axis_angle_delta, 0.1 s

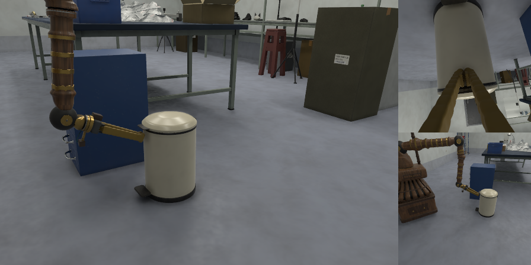R 526 817 314, 62 66 -42, -73 68 0, 0. Camera 1044 -331 809, -20 91 -36, 98 22 2

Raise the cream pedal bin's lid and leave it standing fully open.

position: 0.3 0.2 2.4
